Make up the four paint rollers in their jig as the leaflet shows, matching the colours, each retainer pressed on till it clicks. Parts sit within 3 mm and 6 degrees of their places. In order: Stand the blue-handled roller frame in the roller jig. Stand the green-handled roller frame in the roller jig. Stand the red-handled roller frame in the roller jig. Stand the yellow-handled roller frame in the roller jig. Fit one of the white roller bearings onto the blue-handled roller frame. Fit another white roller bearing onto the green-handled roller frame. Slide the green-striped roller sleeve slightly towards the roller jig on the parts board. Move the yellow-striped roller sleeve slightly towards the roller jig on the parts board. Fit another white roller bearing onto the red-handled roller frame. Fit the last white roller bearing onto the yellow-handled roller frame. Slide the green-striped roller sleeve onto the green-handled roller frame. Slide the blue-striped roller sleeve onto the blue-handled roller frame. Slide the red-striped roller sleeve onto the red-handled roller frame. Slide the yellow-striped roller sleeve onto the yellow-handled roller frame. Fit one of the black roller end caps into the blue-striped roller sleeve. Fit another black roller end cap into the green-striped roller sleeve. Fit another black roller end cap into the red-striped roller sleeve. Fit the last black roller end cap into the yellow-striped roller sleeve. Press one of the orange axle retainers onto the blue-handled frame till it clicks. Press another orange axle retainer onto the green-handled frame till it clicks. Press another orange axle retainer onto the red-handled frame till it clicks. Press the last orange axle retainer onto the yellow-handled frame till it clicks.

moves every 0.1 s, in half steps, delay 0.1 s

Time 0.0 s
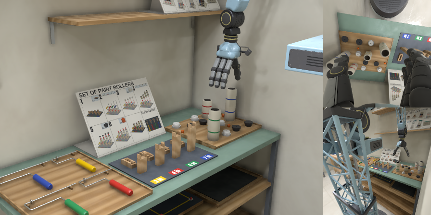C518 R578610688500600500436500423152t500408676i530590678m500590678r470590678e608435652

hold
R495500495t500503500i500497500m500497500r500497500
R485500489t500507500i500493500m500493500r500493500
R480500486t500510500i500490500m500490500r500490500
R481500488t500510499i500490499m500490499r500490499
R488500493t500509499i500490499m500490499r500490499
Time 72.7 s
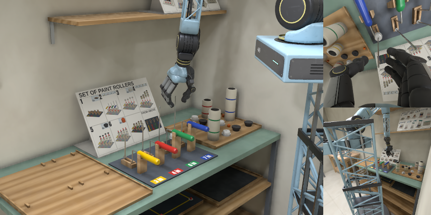C518 R519627672490598519407497462048t500463676i530535678m500534678r470535678e545447640

R496450507469500489500e449476426
R506466534476506495500e480494476
R518492568487516505500e521512534
R528514590495522514500e550522572
R528524592502524518500e568526584
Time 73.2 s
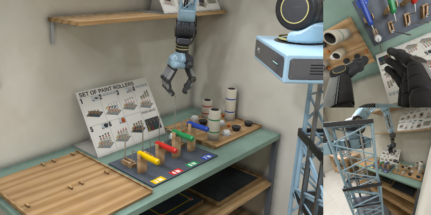C518 R521621681491600503405492470048t500463676i530535678m500534678r470535678e542445635

R528526590505524521500e579530588
R531530593507524521500e587536588
R532532599507524519500e586540584
R534536599504524516500e574546575
R534534597502522510500e542550556
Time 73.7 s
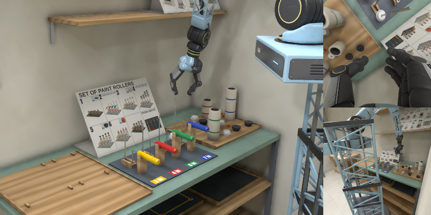C518 R529630710475596511403475493048t500463676i530535678m500534678r470535678e562456659

R533536593501520504500e503556536
R535540592497518497500e465564519
R537544592494514491500e438580509
R538546590490512486500
R535546586489510480500e435604505
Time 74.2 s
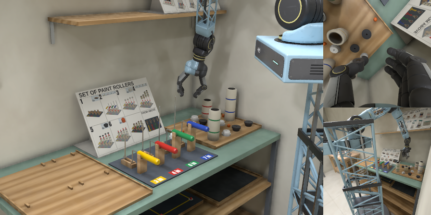C518 R538639732479597510403478508048t500463676i530535678m500534678r470535678e556471664

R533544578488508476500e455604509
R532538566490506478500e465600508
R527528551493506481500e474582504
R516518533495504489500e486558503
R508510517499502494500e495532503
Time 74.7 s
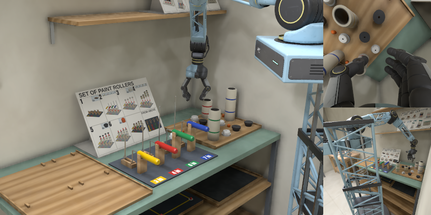C518 R546649750498600500401498516048t500463676i530535678m500534678r470535678e544498667

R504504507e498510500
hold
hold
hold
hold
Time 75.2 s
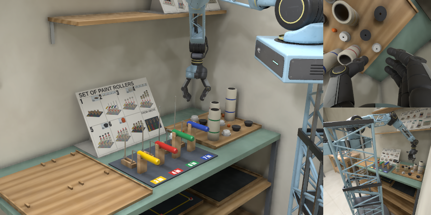C518 R547650751499600500401499516048t500463676i530535678m500534678r470535678e544502667

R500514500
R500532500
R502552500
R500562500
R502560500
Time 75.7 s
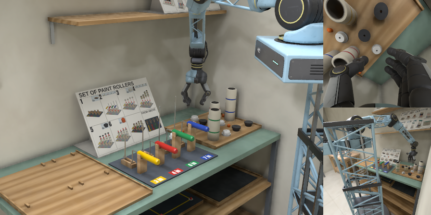C518 R547659751499600500401499516048t500463676i530535678m500534678r470535678e544507668

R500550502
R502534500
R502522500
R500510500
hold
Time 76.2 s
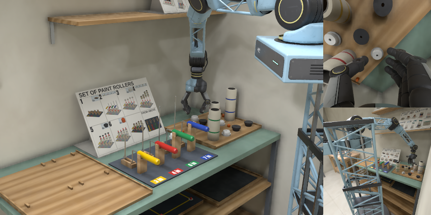C518 R547669751499600500401499516048t500463676i530535678m500534678r470535678e546517670

hold
hold
hold
R500488500500494500500
R500474498500486500500
R500458498500478500500e492466494
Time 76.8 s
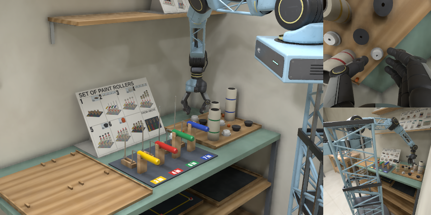C518 R547667752499600500401499513048t500463676i530535678m500534678r470535678e547514670

R501448498500472498500e497458497
R500442500500468498500e503448497
R502450500500468500500e506454499
R502480500500466500500
R500514500498466499500
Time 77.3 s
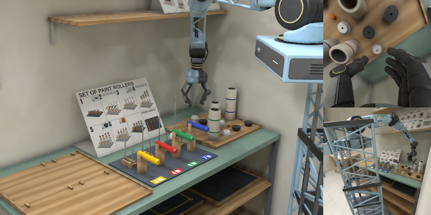C518 R547655751499600501401499488048t500463676i530535678m500534678r470535678e547504669

R498540500498468499500
R500552500500470500500
R502550500500472500500
R500540498500478500500
R500528500502484501500
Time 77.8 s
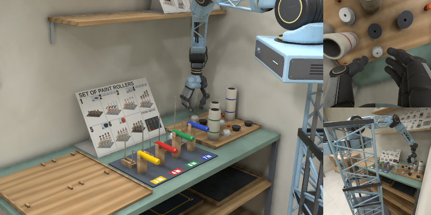C518 R547665751500600499408500460048t500463676i530535678m500534678r470535678e550511672

R500518500502490501500
R500508500
R500502500500500500500
hold
hold
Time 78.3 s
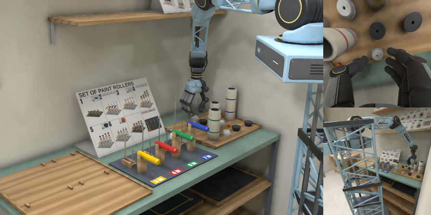C518 R547669751500600500412500452048t500463676i530535678m500534678r470535678e552515673

hold
R500516498
R500534498
R501538498
R500528500
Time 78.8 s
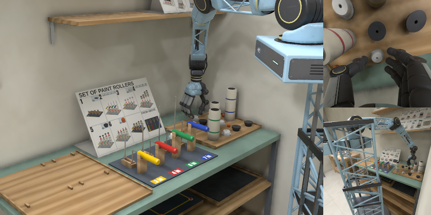C518 R547674751500600500412500453048t500463676i530535678m500534678r470535678e552518674

R498514500
R500506498e493506498
hold
hold
Rt500501500i500499500m500498500r500498500
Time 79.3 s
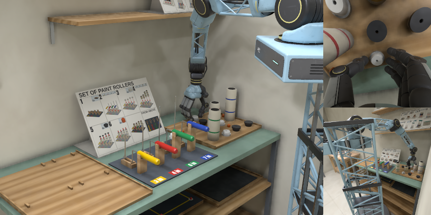C518 R547677751500600500412500452048t500463676i530535678m500534678r470535678e552522673

Rt500505500i500495500m500495500r500495500
Rt500508500i500492500r500492500
Rt500505500i500495500m500495500r500495500
Rt500504500i500495500m500495500r500495500
Rt500504500i500496500m500495500r500496500
Rt500502500i500499500m500499500r500499500
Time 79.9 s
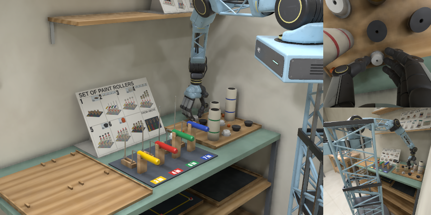C518 R547677751500600500412500452035t500470676i530528678m500528678r470528678e552522673

Rt500504499i500499500m500499500r500499500
Rt500507498i500498499m500497499r500498499
hold
Rt500507498i500497499m500495498r500496499
Rt500505499m500494499
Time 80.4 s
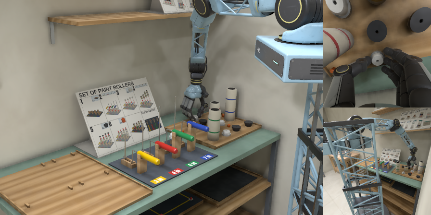C518 R547677751500600500412500452032t500473675i530525677m500528678r470524677e552522673

Ri500498500m500493498
hold
Rt500505499m500492498
R500496500i500499500
R500478500t500504499
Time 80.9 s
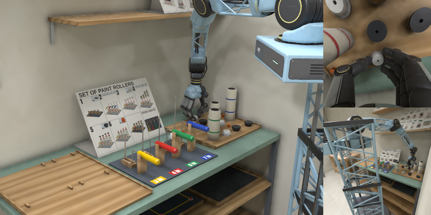C518 R547677751500600500412500452031t500474675i530522677m500528678r470522677e552521673

R500456498m500493499
R492432483m500494499
R484416467t500503499i500501500
R470424444500502500500e461410466
R458442422498504499500t500502500r500501501
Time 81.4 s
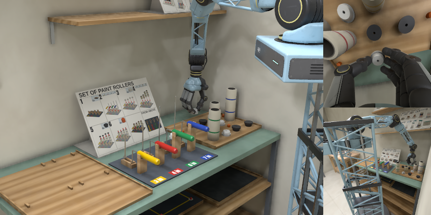C518 R545663748499600501412500452031t500474675i530522677m500528678r470522677e550507671

R451456409498504499500
R449460409
R451462409498504500500
R451460409m500495499e457438442
R451460407500502498500i500500501m500496499e454444439
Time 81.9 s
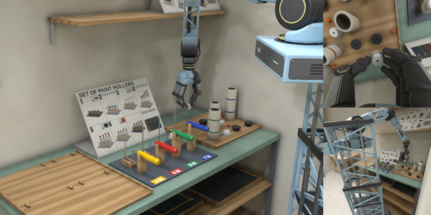C518 R533651725499600501410499455032t500473676i530523677m500528678r470523678e539486659

R449462407500504498500t500502499i500501501e458446438
R451462409e465448439
R454462410498504499500e466450436
R451460409e467452432
R449460407498502500500e467454430
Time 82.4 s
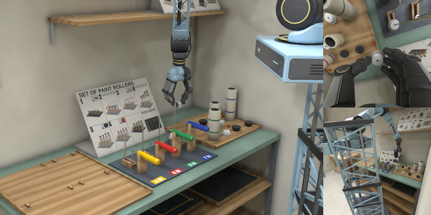C518 R520640700499600501409500458032t500472676i530523678m500528678r470523678e529471643

R451462409498504500500m500495499
R452462411
R452462411
R452462413500504500500
R458468422e478470425
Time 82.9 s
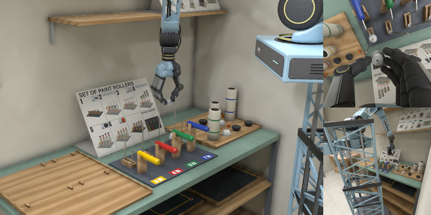C518 R506628673499600500408499461032t500472676i530523678m500527678r470523678e521456619

R466474434498502499500t500503500
R477480454
R485488473
R495494487500500500500t500503499m500496499
Rt500502499m500497499
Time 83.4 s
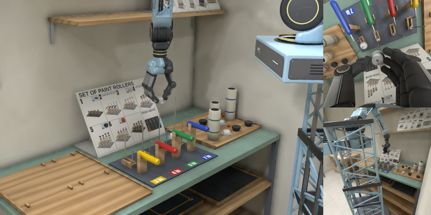C518 R499623660500600500407500462032t500472676i530523678m500527678r470523678e518452609

R500500500r500501500
hold
hold
Rm500496499
Rt500503499r500499500
hold
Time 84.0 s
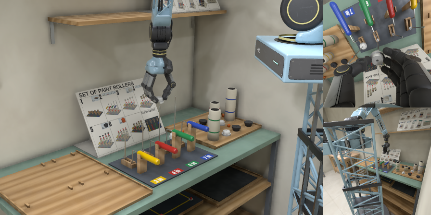C518 R499623660500600500407500462032t500472676i530523678m500527678r470524678e518452608

hold
R501500496
R502500491
R503500489
R503502489
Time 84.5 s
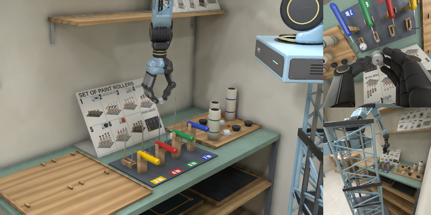C518 R499623658500600500407500462032t500472676i530523678m500527678r470523678e518451608

R503502489502500501500
R503500489
R505500488
R505502488
R503502489
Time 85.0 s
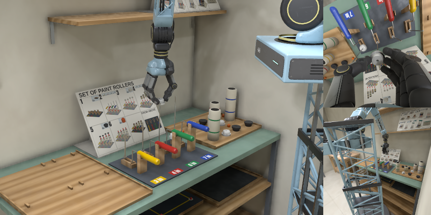C518 R500623655499600501407499462032t500472676i530523678m500527678r470523678e519450608

R502502491
R501504494
R501506498
R500510500
R500512500
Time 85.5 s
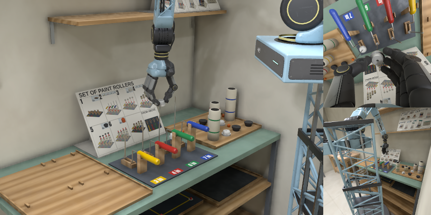C518 R501624654499600501407499462032t500472676i530523678m500527678r470523678e519450608

R500512500
R500510500
R500508500
hold
hold
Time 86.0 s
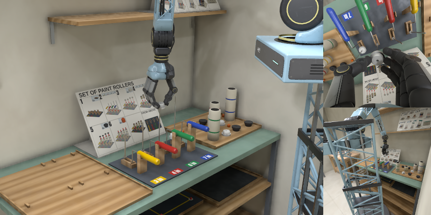C518 R501627654499600501407499462032t500472676i530523678m500527678r470523678e518452610

hold
R500512500507502502500
R500526500511502503500
R501532498514500507500
R501530498518500508500
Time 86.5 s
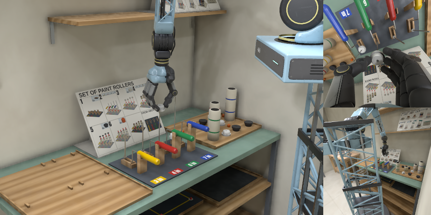C518 R500632654496600508407499463032t500472676i530523678m500527678r470523678e519454614

R503528497520500507500
R503528495520500507500
R501528496521500509500e547524592
R501528498521498509500e539532585
R502528500521498509500e524542566
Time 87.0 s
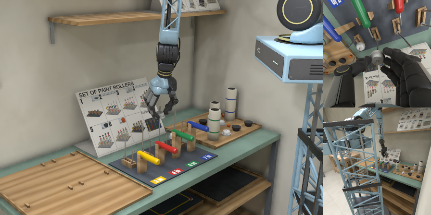C518 R501639654490596525407500463032t500472676i530523678m500527678r470523678e525457628

R499528494521500509500e510544549
R499530494521500509500e496552536
R500530498521500509500
R501542496518500508500
R501554496514500507500
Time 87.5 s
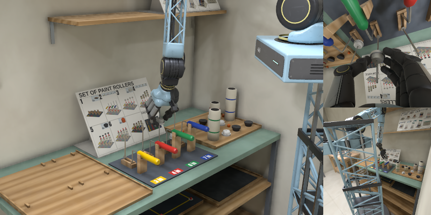C518 R501647654483589542407500463032t500473676i530523678m500527678r470523678e526469639

R500564498e482578521
R500568500502498501500e487576522
R500566502e487570515
R500558500e491560513
R500542498t500499500i500501500m500500501r500502500e494544508
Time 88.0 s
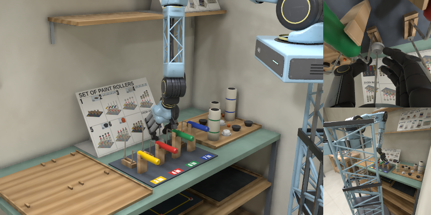C518 R501664654481587546407500463027t500474675i530523678m500524678r470523678e521489643

R500526500e498528507
hold
R500502500
Rm500500499
Rt500499500i500502500m500501499r500501500
Rt500495500i500505500m500505499r500505500
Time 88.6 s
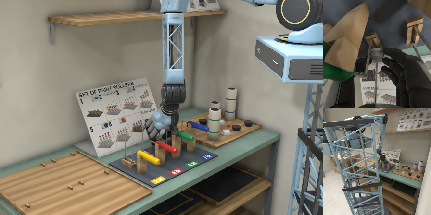C518 R501669654481587546407500463028t500473675i530524678m500525678r470524678e520496645

Rt500492500i500508500m500508500r500508500
Rt500489500i500510500m500510500r500511500
Rt500488500i500511500m500511500r500511500
Rt500488500i500512500m500512500r500512500
Rt500490500i500510500m500510500r500509500
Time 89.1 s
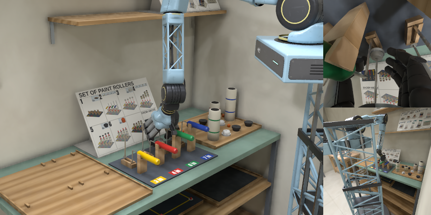C518 R501669654481587546407500463056t500460675i530538678m500539678r470538678e520496645

Rm500506500r500506500
hold
hold
hold
R500486500
R502466500
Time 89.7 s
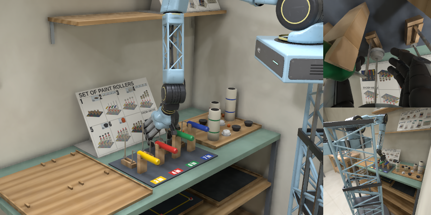C518 R501669654481587546407500463067t500454675i530544678m500544678r470544678e520494644

R501436498e512436489
R501412498e519412483
R502404500493500498500e528392479
R502408501484500492500e535384473
R501420504474502488500
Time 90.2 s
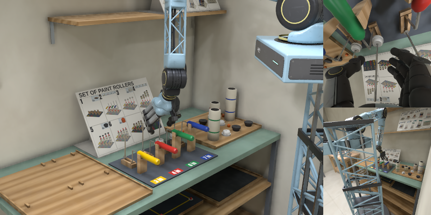C518 R501651653481587545407499462068t500453675i530544678m500544678r470544678e524477641

R499432504468502487500e526402453
R499450504470500487500e508430447
R499466502477500491500e485456440
R496476501482500494500e469472431
R499478502484500494500e455482414
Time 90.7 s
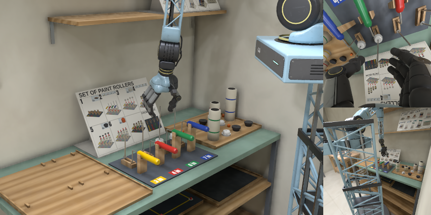C518 R501635654490597523407499462068t500453675i530544678m500544678r470544678e529454630

R499474502486502493500e445488400
R499466502484500492500e446492398
R497458505480500493500e458494409
R508454508479500491500
R536448520486498493500
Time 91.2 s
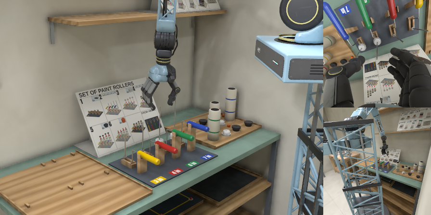C518 R501626654496600506407499462068t500453675i530544678m500544678r470544678e518450606

R565444532495494495500
R586452541498494499500
R594466541498492499500e554464545
R597484542500492498500e552476551
R597494544500492498500e551484560
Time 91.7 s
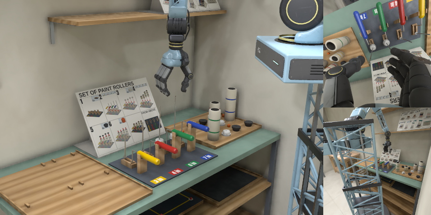C518 R518614662498600501409499458068t500453675i530544678m500544678r470544678e529441612

R598506546500492498500e554494569
R598516546500492498500e558504577
R593532543500492498500e558516585
R588544540500492500500e559526589
R581556538498492500500e562538594
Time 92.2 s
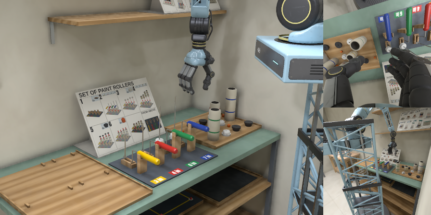C518 R544617674499600501413500451068t500453675i530544678m500544678r470544678e544440631

R576564535498494499500
R563562530500496500500
R546556520502496500500
R532540513502496500500
R520526507
